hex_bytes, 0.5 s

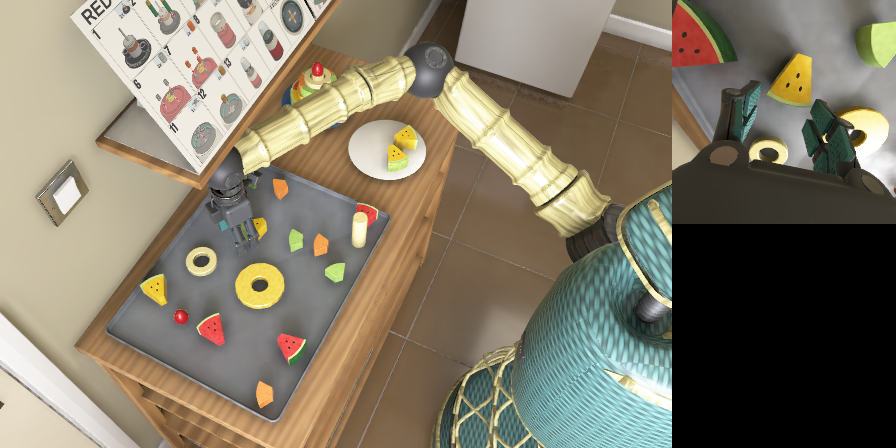R -199 1136 714, 1 100 1, 57 0 -82, 65. Camera 2036, 1 84 54, 100 -1 0

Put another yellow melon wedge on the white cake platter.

7FB7FF8AE8008008006B4
